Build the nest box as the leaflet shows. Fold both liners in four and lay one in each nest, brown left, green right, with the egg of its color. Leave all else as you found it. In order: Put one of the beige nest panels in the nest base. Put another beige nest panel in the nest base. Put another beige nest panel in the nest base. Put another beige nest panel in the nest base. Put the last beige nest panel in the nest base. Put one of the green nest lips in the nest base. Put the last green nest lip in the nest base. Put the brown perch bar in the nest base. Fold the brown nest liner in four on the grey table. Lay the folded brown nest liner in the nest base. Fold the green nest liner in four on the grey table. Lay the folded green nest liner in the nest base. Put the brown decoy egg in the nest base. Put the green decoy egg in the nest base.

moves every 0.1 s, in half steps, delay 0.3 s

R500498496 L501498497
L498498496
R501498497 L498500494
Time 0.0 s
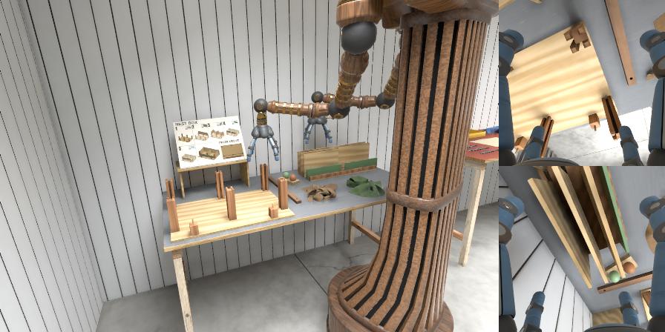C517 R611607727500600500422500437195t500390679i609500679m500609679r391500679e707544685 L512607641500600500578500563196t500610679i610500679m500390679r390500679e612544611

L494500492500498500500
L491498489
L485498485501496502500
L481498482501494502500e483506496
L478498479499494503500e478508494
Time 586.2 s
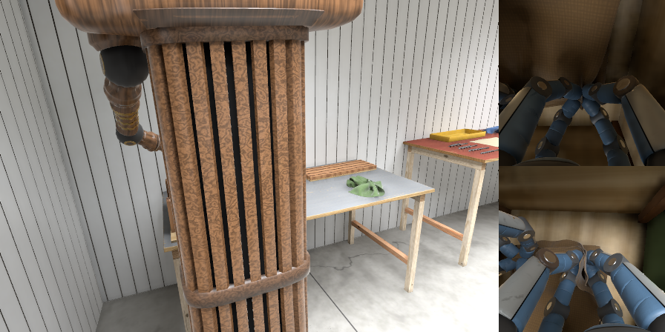C517 R436660585539584537469550419003t500490679i512505681m501513683r491498683e493543579 L427662612500600500412500547009t500514674i513500673m502486674r491503672e371545537

hold
hold
R503498497502500499500t500528480i457496465m499454463r545502465 Lt500482488i473500481m498529479r523497482
Rt500509491i479496482m499480485r521502484 Lt500495496i490500494m498512492r506497495
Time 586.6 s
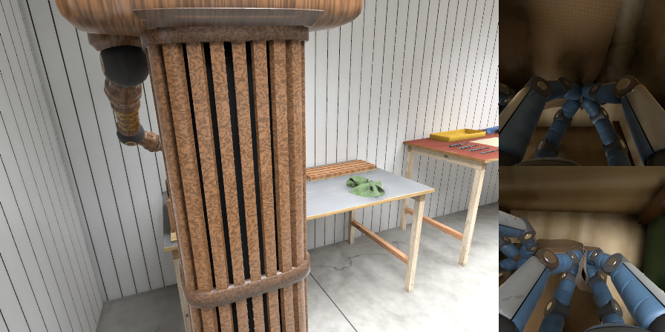C517 R436661585539584537469550419003t500490679i512505681m501513683r491498683e493544579 L427663612500600500412500547009t500514674i513500673m502486674r491503672e371546537

Rt500488498i511496497m499509496r489502496 Lt500511502i510500503m499491502r485497504
Rt500481501i523496501m498518497r484502496 Lt500517504i518500506m499483505r478497507
R501498497t500478502i522496499m498521497r474503498 Lt500518505i521499506m499482505r476497507
Rt500487502i514498500m499515500r481501500 Lt500509503i512499504m499489504r487499504
Rt500497500i503499499m500505500r491500500 Lt500502501i504500501m500497501r496500501
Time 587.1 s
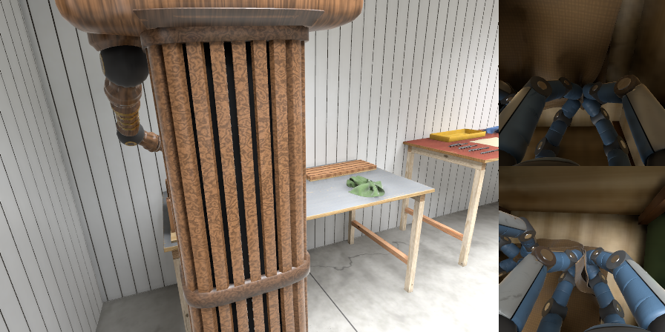C517 R436661585539584538469551419007t500487677i513503679m502514680r490497680e493544579 L427662612500600500412500547013t500516674i514501673m501484674r489503672e371546537

Rm500500501r499500501 Lt500499500
Lr501500500
hold
Rr501500500
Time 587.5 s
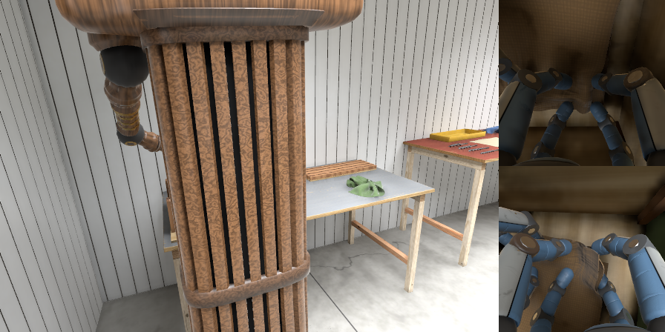C517 R436661585539584538469551419044t500468679i532500679m500532679r468500679e493544579 L427662612500600500412500547044t500532679i532500679m500468679r468500679e371545537

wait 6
R501496497 L501496497
R501490497 L501490497e500492506
R501486497 L501486497
R500482496 L500482500
R500480496 L501478497
R500478496 L501476497
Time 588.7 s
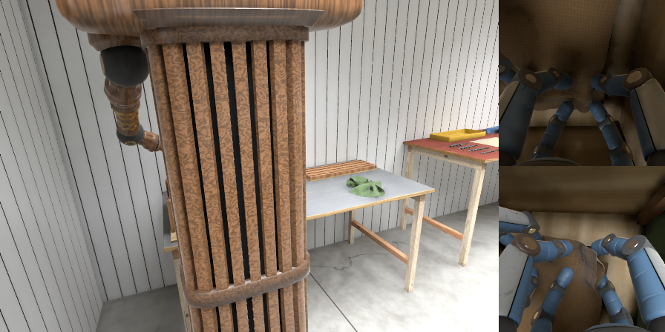C517 R436660585539584538469551419043t500469679i532500679m500532679r468500679e493543579 L427662612500600500412500547044t500532679i532500679m500468679r469500679e370545537

R500478496 L501476497
R498476496 L501474497
R498472496 L501472497
R498464494500500504500 L499466498
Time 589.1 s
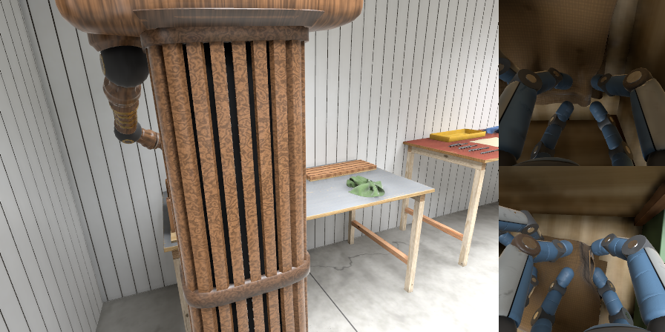C517 R436656584539584538469551419043t500469679i532500679m500532679r468500679e494542581 L427658612500600500412500547044t500532679i532500679m500468679r469500679e368543537

R495458493497500508500e514476518 L499458498
R495452493497500508500 L497452497
R492450492498500510500 L497446497e483472507
R492448491496500510500 L497444497e484472509
